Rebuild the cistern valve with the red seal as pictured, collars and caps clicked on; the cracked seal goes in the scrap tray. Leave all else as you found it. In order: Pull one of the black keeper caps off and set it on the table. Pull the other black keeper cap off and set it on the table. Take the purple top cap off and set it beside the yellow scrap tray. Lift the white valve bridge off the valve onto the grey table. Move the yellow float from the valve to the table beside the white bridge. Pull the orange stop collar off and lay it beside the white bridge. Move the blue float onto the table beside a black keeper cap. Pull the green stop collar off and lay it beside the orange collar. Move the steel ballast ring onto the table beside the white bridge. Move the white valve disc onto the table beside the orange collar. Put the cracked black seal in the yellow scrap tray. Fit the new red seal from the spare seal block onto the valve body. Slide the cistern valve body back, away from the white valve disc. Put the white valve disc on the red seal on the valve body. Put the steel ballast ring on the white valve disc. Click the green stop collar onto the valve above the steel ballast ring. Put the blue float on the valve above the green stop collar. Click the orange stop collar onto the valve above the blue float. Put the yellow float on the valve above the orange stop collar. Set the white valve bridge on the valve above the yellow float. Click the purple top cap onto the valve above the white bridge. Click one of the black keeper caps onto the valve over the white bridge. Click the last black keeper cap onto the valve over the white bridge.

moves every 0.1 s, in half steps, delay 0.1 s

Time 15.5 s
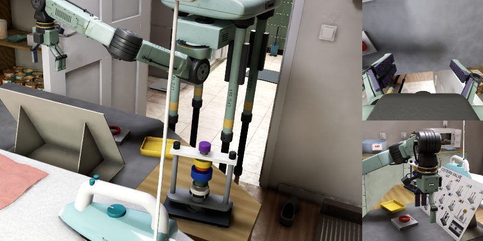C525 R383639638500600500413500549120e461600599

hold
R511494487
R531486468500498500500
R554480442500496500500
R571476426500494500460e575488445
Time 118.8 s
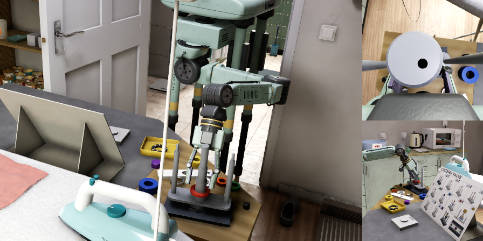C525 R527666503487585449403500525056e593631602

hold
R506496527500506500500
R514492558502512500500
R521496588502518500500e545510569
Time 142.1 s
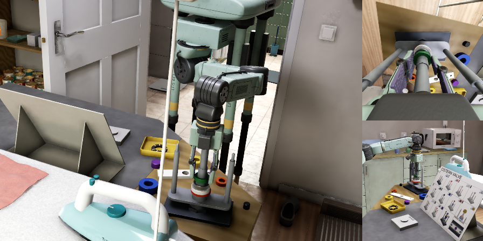C525 R528659503500600500402500519040e568616582

hold
R500496502500500500513
hold
hold
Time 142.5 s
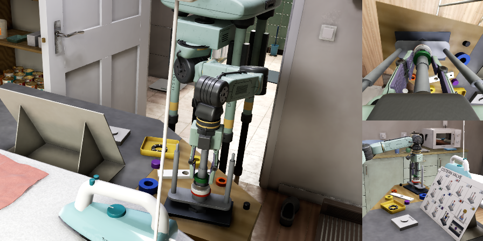C525 R528659503500600500402500519046e568616582

hold
hold
hold
R502492510
R505478530
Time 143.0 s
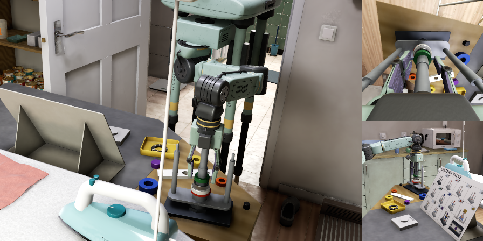C525 R528659504500600500402500519053e568616583

R504466550e536482530
R497460566e539474536
R477468567e530478530
R450486559e511490512
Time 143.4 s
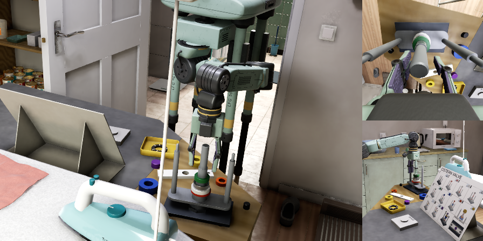C525 R528652514500600499402500519053e576612589

R424508545502502501521e492500494
R408526530e474506477
R404542519e463514468
R402552511e459520465
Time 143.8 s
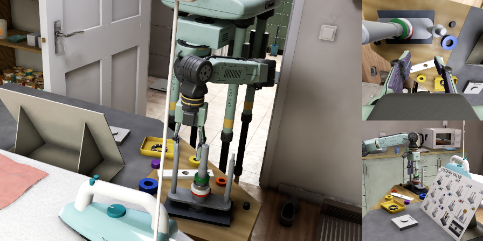C525 R512654523500600500402500520062e572613586

R411560505
R418570501500502500500
R434574497
R458568498
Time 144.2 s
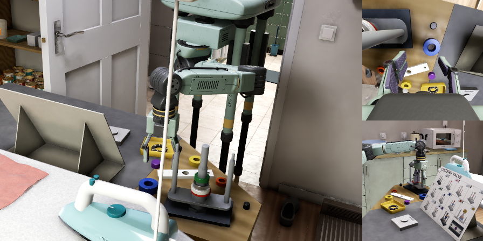C525 R494667524500600501402500521074e563619579

R479554499e492522492
R494530499
R498510499
R500502500
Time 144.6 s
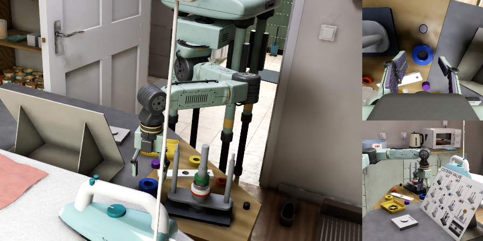C525 R490677523500600500402500521074e562622577

hold
hold
hold
R500516500
R500530500
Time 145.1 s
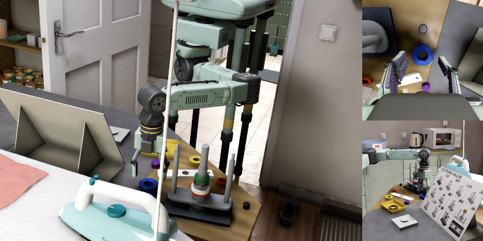C525 R490677523500600500402500521074e562623577

R500540502
R500538502
R500528500
R500516500
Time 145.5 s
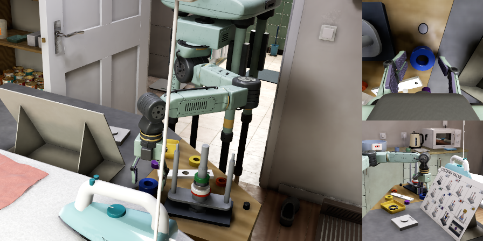C525 R490685524500600500402500520074e563627577

hold
hold
hold
R500500500500500500478
hold
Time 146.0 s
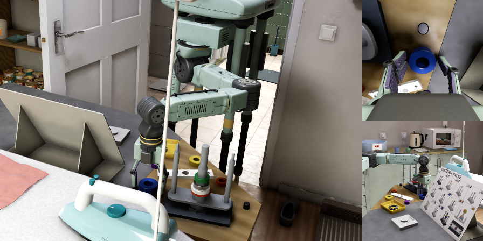C525 R490686524500600500402500521074e563627577

hold
hold
hold
hold
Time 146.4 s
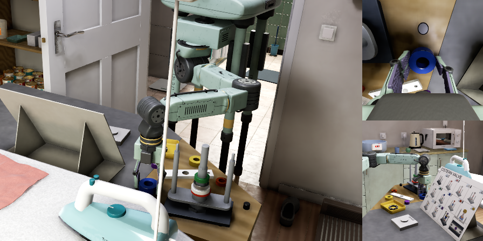C525 R490686524500600500402500521057e563627577

hold
R500500500500500500493
R500500500500500500504
hold
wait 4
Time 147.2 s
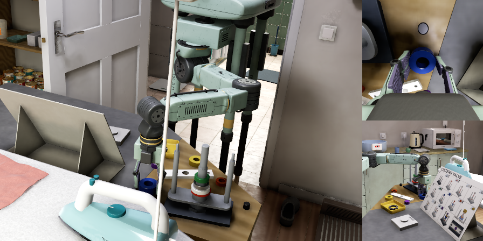C525 R490686524500600500402500521057e563627577

hold
R500474500e498482500
R502444500e499464504
R505412497
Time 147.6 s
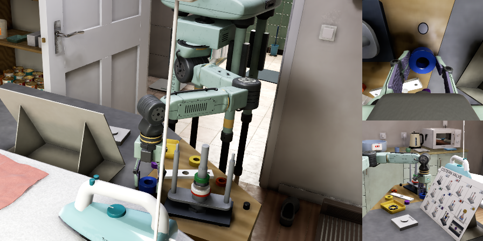C525 R490681523500600500402500521057e563624578

R509398496
R513390493e491448506
R518390490e492444510
R525388486500498500500e490444511
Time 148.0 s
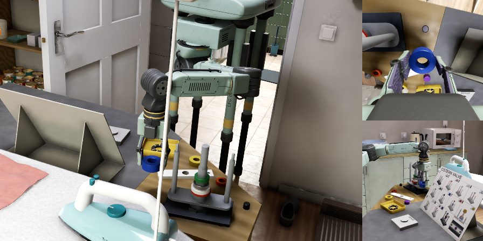C525 R493659522500600500402500521057e561614579

R533396482e490452511
R538398479e488456509
R544400477e486454510
R551404473e484454512
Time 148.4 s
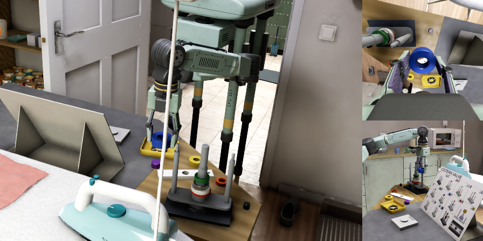C525 R500637518499600500402499520057e559604581

R559408470
R563418464
R569428461
R573452460
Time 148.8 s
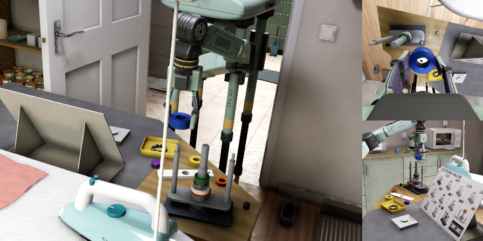C525 R514620511499600501402499520057e554597582

R571478462
R564514466500498498500e502504501
R545544475e519516502
R529562483
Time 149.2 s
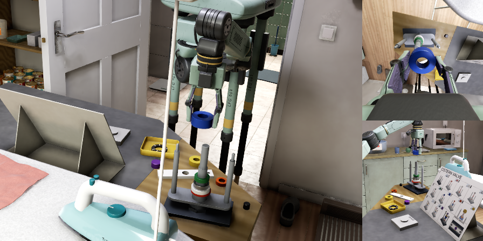C525 R526621505500600501402499519057e553597582

R515564492
R505546497
R502522500
R500506500
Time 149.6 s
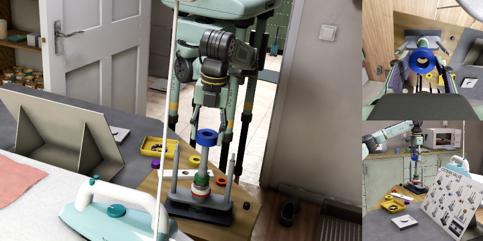C525 R528630503500600500402500519057e558602582

hold
hold
R498512500
R496524501
R498540500
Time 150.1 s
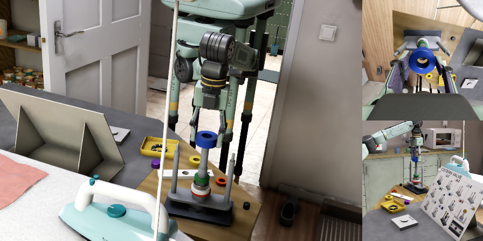C525 R528633503500600500402500519057e559603582

R500550500498500500500e523520503
R502562500e528526506
R500572500e528532504
R500574500
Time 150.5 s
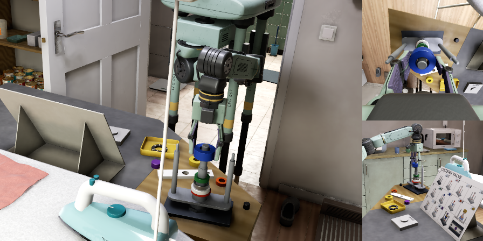C525 R528645503500600500402500519057e565609582

R500568500
R500552500
R500534500
R500516500
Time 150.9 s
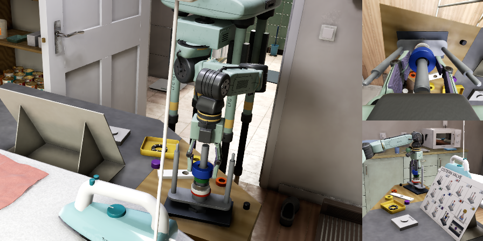C525 R528656503500600500402500519057e568615582

hold
hold
R500502500500500500513
hold
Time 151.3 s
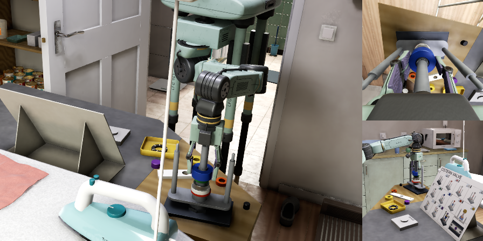C525 R528657503500600500402500519058e568615582

hold
hold
hold
hold
R503494514
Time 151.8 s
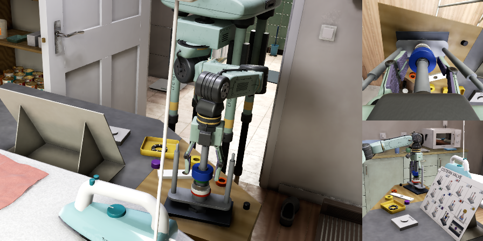C525 R528657503500600499402500519070e568615582

R509484537e530486524
R524486564e555488542
R538506583e576502560
R548532591e585520570
